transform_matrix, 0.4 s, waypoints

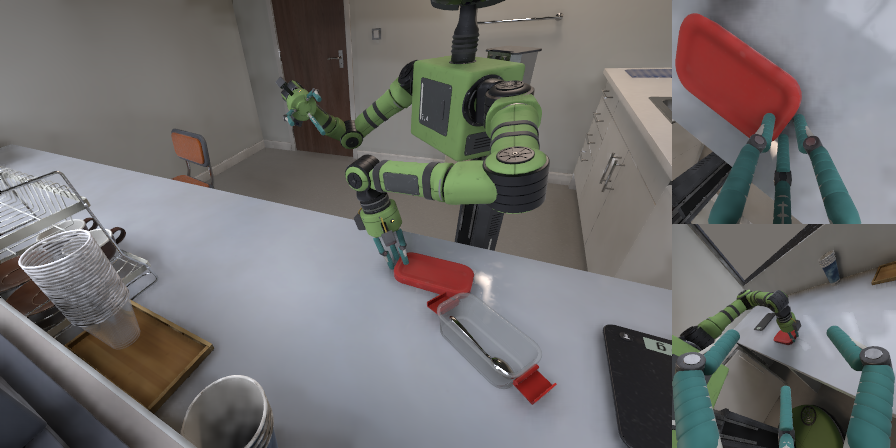R 467 -76 275, -4 99 -14, 100 3 -4, 102. L 376 294 20, -24 24 -94, 95 27 -17, 26. Camera 634 810 526, -18 -80 -57, -95 28 -9
right matrix: 0.037 0.999 -0.039 0.467 0.141 0.034 0.989 -0.076 0.989 -0.043 -0.140 0.275; gripper: 0.102
left matrix: -0.214 0.948 -0.238 0.376 0.931 0.271 0.244 0.294 0.295 -0.169 -0.940 0.020; gripper: 0.026

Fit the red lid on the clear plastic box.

right matrix: 0.037 0.999 -0.039 0.467 0.141 0.034 0.989 -0.076 0.989 -0.042 -0.140 0.275
left matrix: -0.214 0.947 -0.239 0.375 0.931 0.272 0.243 0.295 0.295 -0.170 -0.940 0.022; gripper: 0.020
